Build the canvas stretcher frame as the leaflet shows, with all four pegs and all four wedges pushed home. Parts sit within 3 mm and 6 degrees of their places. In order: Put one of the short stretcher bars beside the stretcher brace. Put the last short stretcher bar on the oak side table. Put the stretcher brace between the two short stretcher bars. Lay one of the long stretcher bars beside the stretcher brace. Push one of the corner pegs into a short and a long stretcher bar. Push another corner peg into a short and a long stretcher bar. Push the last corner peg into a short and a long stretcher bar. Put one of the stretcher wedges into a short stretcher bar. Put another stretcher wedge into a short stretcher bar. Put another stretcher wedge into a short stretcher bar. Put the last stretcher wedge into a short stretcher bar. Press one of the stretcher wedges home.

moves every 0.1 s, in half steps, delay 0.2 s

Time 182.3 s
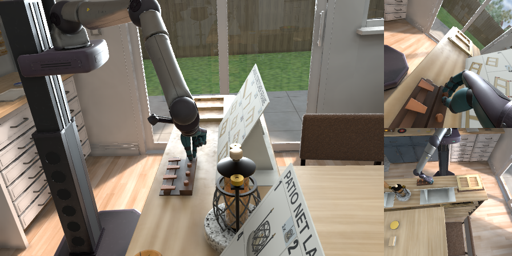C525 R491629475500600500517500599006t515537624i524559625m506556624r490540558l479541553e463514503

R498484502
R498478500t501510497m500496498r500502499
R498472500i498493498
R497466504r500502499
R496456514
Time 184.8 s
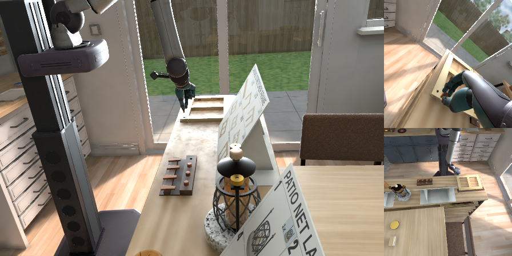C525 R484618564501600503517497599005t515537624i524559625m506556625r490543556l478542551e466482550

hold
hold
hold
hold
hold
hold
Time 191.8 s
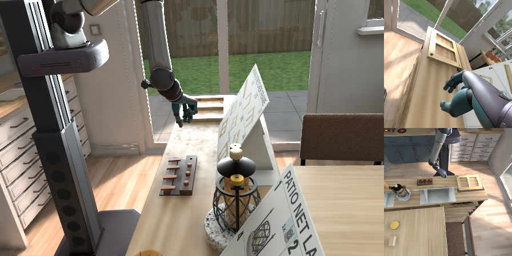C525 R485615515501600502555497584026t515526624i524567625m506568625r490540566l479539560e465485524

R506494365498534502500
R506496365498534500500
R506500365498536500500
R506506365498540500500
R505512369498542500500
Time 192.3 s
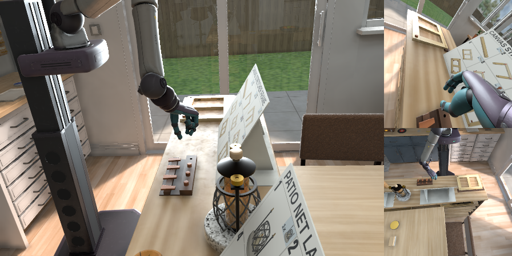C525 R487614486501600501573499568026t515526624i524567625m506568625r490540566l479539560e462489510

R504520377498542500500
R502526387498540500500
R501532407498534500500
R501536436498522500500
R499530464
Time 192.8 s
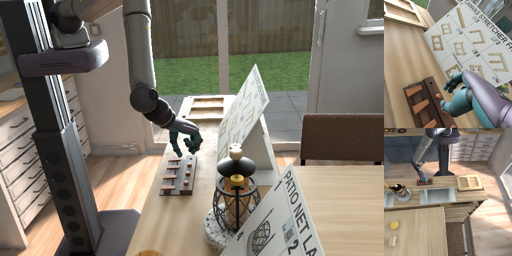C525 R488618459500600500590500544026t515526624i524567625m506568625r490540566l479539560e458497498

R498518484
hold
R500500502500500500500
hold
hold
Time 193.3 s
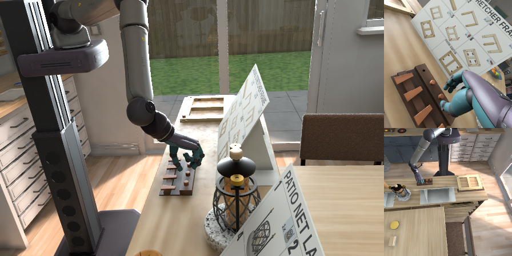C525 R488623450500600500594500535026t515526624i524567625m506568625r490540566l479539560e456504493

R498498502
hold
hold
hold
R497498504
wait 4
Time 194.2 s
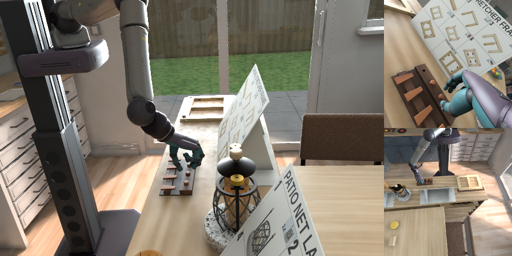C525 R488623451500600500594500535026t515526624i524567625m506568625r490540566l479539560e456504493

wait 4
R498504502
R499508504
R499514504
R499518504
R498520502
R498518502
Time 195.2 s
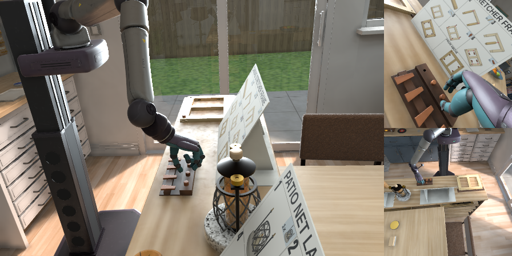C525 R488625451500600500594500535026t515526624i524567625m506568625r490540566l479539560e456505493

R498514500t500505499i500497499m500499499l500500499
R498510502t500501500i500499500m500498500l500501500
Rt500504499i500498500
Rt500508498i499496499m500496499r500500498l500501498
Rt500499500i500501500m500501500r500501500l500499500
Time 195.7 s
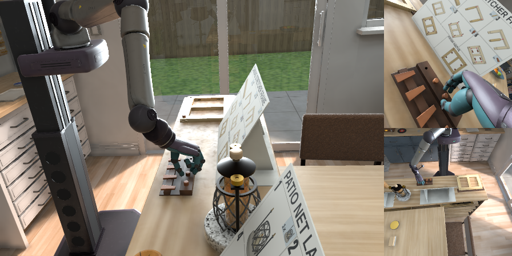C525 R488628451500600500594500535023t515529624i524566625m506566625r490540566l479539559e456508493

Rt500501500i500499500m500499500l500499500
Rt500499502i501498501m500498502r500500501l500500501
Rm500497501
Rt500502501i500496500m500496500
Rt500505500i500494500m500494500
Rt500506500
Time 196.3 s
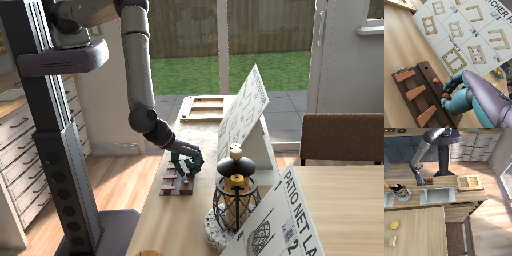C525 R488628451500600500594500535016t515532624i524562626m506563626r490540566l478539559e456508493

Rt500505500i500495500m500495500
Rt500502499m500499499
Rt500507498i499497499m500496498
Rt501513495i498495498m500494497r500500497l501500498
Rt501516494i498494497m500493497
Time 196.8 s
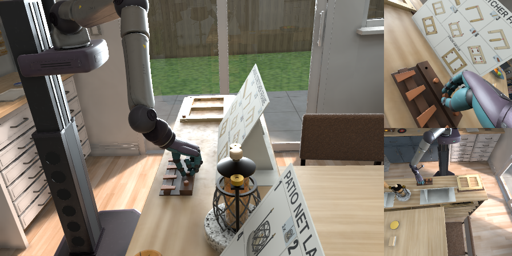C525 R488628451500600500594500535008t515535625i524557626m506558626r490540566l478539559e456508493

Rr500500497l501500497
Rt501514495i499493497r500500497
Rm499492497r500500497l500500498
Rr500500497l500500498
hold
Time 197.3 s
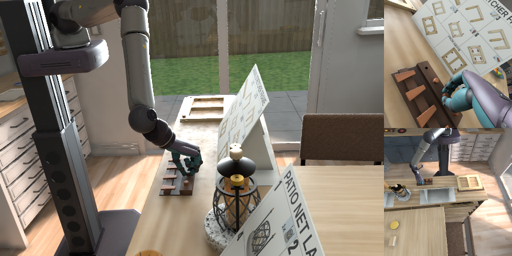C525 R488628451500600500594500535006t516537624i524557625m506558625r490540562l479539556e456508493

Rt501513496m500492496r500501497l500501498
hold
Rl500501498
R498494502r499501498l500501498
R498490502
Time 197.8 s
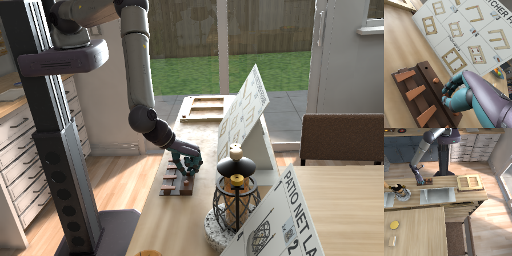C525 R488628451500600500594500535005t516537624i524556625m506558625r490541558l479540553e456508493

R498482502
R498478502t500513495r500502499
R498472502
R499466504
R504456515
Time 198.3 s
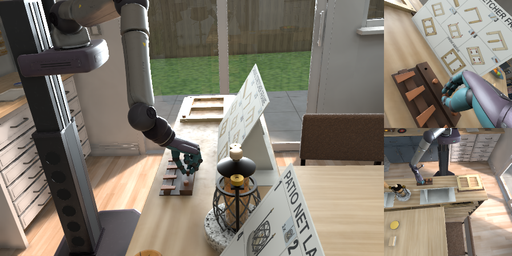C525 R488626451500600500594500535005t516537624i524556625m506558625r490542556l478541551e456507493

R509446532
R519446561
R527450589
R534460614
R534470626
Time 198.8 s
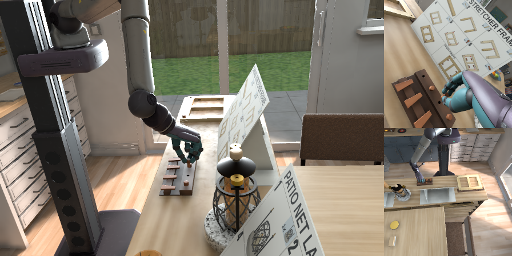C525 R490618455500600500594500535005t516537624i524556625m506558625r490543556l478541551e458498497

R533478632500500500500
R533482636
R531486636500500498500
R531488636
R529490636
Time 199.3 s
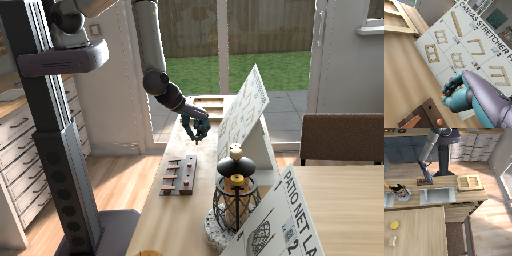C525 R497611480500600500594500535005t516537624i524556625m506558625r490543556l478541551e462486513

R529490636502500498500
R526490637
R527490635
R526492637500500498500
R527492635
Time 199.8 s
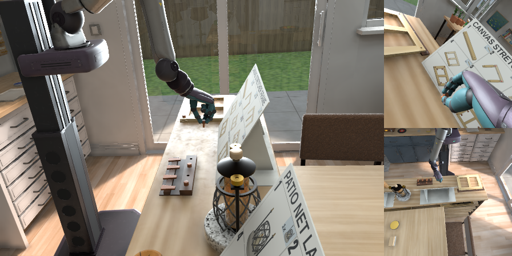C525 R504609508501600501594498535005t516537624i524556625m506558625r490543556l478541551e463478528

R529494636500500498500
R531494636
R535498633503500496500
R542504629
R555516619t499512496
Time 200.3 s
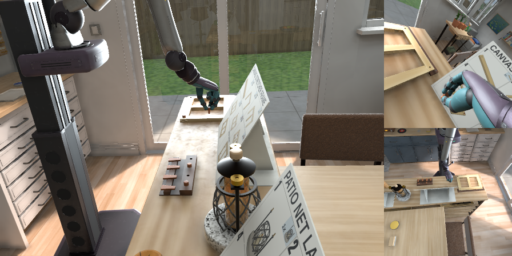C525 R510608537502600501594498535005t516537624i524556625m506558625r490543556l478541551e463475545

R567530605e513542565
R573546579e522562546
R571558555e528576526
R554558530
R534550513
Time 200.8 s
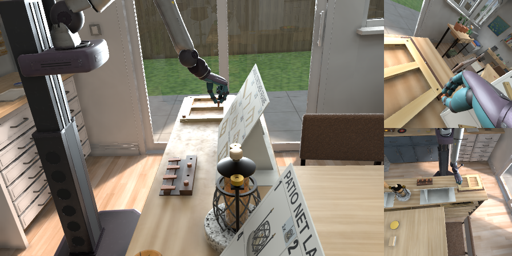C525 R522613561503600502594496535005t515537624i524555625m506558625r490543556l478541551e465480558

R516532502
hold
hold
hold
hold
